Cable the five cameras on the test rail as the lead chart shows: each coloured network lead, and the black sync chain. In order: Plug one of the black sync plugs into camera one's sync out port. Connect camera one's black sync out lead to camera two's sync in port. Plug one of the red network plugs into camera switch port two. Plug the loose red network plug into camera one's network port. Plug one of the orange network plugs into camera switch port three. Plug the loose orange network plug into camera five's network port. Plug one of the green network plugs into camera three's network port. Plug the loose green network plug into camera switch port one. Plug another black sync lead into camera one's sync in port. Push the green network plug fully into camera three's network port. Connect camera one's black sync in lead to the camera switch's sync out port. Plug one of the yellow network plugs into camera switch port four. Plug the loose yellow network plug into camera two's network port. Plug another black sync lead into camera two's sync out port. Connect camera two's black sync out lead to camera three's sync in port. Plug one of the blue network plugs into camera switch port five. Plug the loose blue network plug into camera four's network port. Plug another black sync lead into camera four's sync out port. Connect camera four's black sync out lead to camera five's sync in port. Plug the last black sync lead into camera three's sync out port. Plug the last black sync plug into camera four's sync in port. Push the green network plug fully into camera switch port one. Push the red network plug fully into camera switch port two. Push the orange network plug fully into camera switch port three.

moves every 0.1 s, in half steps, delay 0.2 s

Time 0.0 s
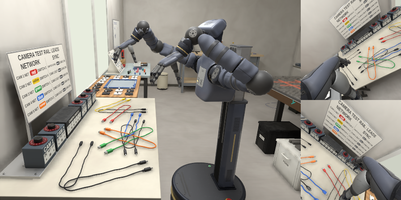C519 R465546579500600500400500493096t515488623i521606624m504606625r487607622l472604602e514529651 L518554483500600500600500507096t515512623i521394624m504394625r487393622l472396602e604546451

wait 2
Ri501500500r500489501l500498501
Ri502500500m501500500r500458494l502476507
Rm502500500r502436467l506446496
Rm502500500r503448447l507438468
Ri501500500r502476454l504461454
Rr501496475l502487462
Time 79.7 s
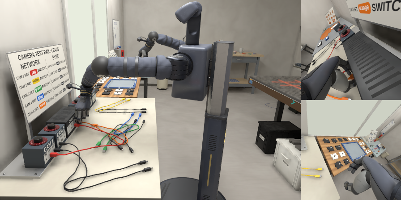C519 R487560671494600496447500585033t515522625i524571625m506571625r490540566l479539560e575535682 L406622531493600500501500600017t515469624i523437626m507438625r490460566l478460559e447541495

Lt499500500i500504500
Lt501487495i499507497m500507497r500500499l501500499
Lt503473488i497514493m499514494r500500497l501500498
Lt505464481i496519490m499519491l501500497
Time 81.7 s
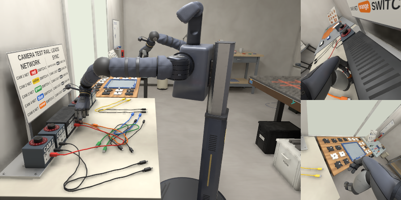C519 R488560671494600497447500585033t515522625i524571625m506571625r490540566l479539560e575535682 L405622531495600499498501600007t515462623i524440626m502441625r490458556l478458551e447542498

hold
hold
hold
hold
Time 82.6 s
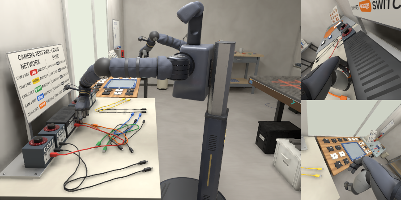C519 R489560671493600497447499585033t515522625i524571625m506571625r490540566l479539560e575535682 L405622531496600498494502600007t514461623i524439626m502439626r490458556l478458551e447543500

L466504500
L465508503504502507500
L466508505
L465506507
hold
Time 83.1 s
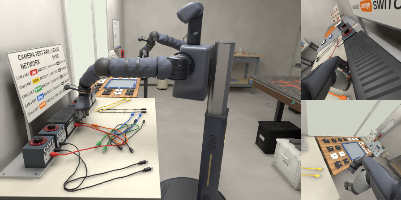C519 R489560671494600496447500585033t515522625i524571625m506571625r490540566l479539560e575535682 L405622531496600498493502600007t514461623i524440626m502439626r490458556l478458551e447543500

L465504507
hold
hold
L478502501t505471486i496520492m503519491
L488500495t503488495i498508497m503509495r500501502l501502502
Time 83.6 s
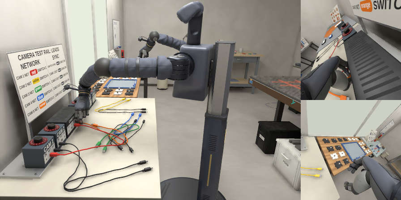C519 R488560671494600497447500585033t515522625i524571625m506571625r490540566l479539560e575535682 L405622531496600498493502600007t514461623i524439626m502439626r490458556l478458551e447543500

L491496496t501509501i500494499m502495499r500502505l500501504
L490488499t500516502i500489500m502489500r500502509l500502505
L490474499t500517501i500488499m502488500l500501504
L503466501i499492500m503491500l500500502
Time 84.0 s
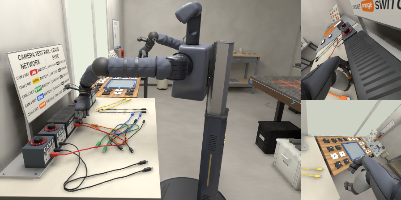C519 R487560671494600496447500585033t515522625i524571625m506571625r490540566l479539560e575535682 L405622531494600499494501600013t515465623i524437625m504437625r490459559l478460554e447542497

L521452498t500504500i499498500m501497500r500500502l501500502
L537442496500502500500m501501500
L547434490500514500500t500499500l501500502
L550434482500528500500
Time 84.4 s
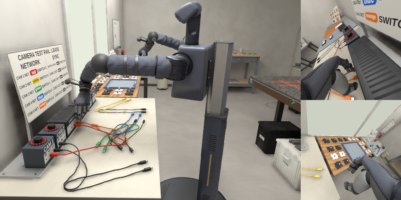C519 R487560671494600496447500585033t515522625i524571625m506571625r490540566l479539560e575535682 L407613531493600500494500600037t515479624i524428625m507427625r490460566l478461557e447537494

L539436475499542498500t500499500
L525440471499552498500l500500501e520450432
L515444469499558498500e526454429
L511448469500560500500e530464425
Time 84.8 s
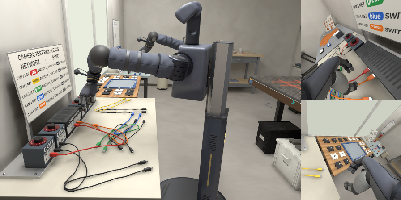C519 R487560671494600496447500585033t515522625i524571625m506571625r490540566l479539560e575535682 L416599527493600501519500598035t515478624i524428625m507429625r490460566l479460559e449527482

L509448470500560500500
L507448471500560500500
L505448472500558500500
L504448470500558500500
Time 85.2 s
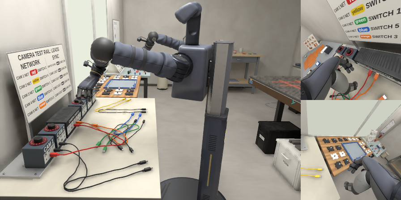C519 R487560671494600496447500585033t515522625i524571625m506571625r490540566l479539560e575535682 L418588520494600504559500580034t515478624i524428625m507429625r490460566l478461559e455519466

L502446470500560500500
L501444468500558500500
L498442467500552500500
L498440467500546500500
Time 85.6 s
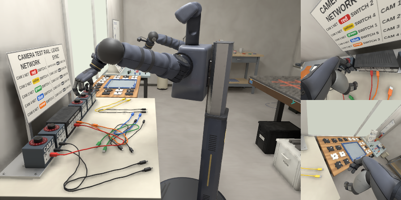C519 R487560671494600496447500585033t515522625i524571625m506571625r490540566l479539560e575535682 L419576514497600506588500547034t515478624i524428625m507429625r490460566l478461559e466519448

L498438467500528500500
L499442469500510500500e528498476
L499464482
L499488494
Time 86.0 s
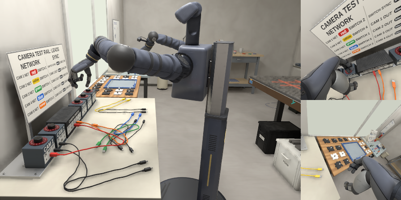C519 R487560671494600496447500585033t515522625i524571625m506571625r490540566l479539560e575535682 L419563507498600507598500522034t515478624i524428625m507429625r490460566l478461559e476523435

R500500500 L499500498499500498500
hold
hold
hold
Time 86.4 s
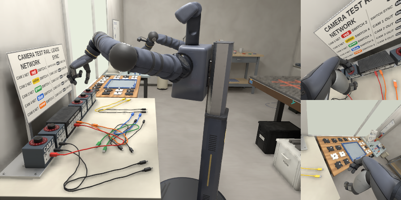C519 R487560671494600496447500585033t515522625i524571625m506571625r490540566l479539560e575535682 L419560505499600507598500522034t515478624i524428625m507429625r490460566l478461559e478522434

B500500506
B500500517
B500500530
R498498496 L500502496 B500500542
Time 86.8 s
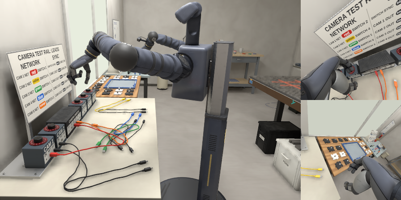C519 R486560670494600496446500584033t515522625i524571625m506571625r490540566l479539560e575535682 L419560504499600507597500523034t515478624i524428625m507429625r490460566l478461559e478522433

B500500552
R498500496 B500500561
L501500497 B500500568
R499500498 B500500573
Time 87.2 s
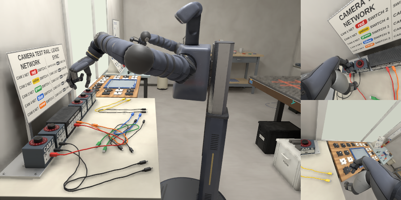C519 R469560658495600496435500576033t515522625i524571625m506571625r490540566l479539560e558535681 L426560484498600507594500535034t515478624i524428625m507429625r490460566l478461559e492522424

B500500576
B500500578
B500500577
B500500574
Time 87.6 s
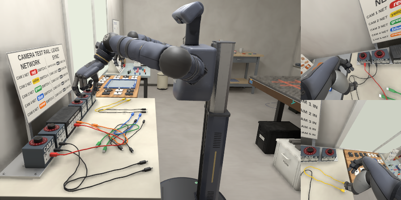C519 R445560633496600495420500560033t515522625i524571625m506571625r490540566l479539560e528535676 L441560454497600506583500555034t515478624i524428625m507429625r490460566l478461559e518522410

B500500569
B500500563
B500500555
R501500502 B500500545
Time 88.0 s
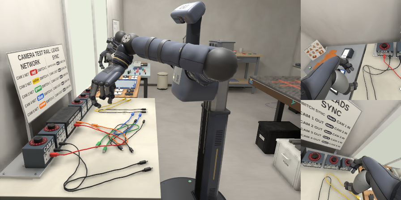C519 R428560605497600494409500541033t515522625i524571625m506571625r490540566l479539560e499535664 L463560429495600505570499572034t515478624i524428625m507429625r490460566l478461559e549522402

L499498503 B500500533
R500500504 B500500521
B500500510
R500500504 L497500504
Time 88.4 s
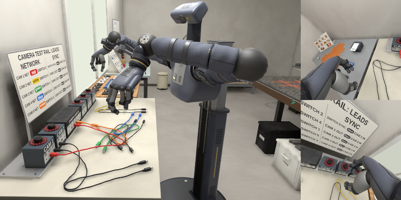C519 R421560587498600494405500530033t515522625i524571625m506571625r490540566l479539560e482535653 L478560417495600505560499580034t515478624i524428625m507429625r490460566l478461559e568522401

hold
hold
hold
R503522480500506500500
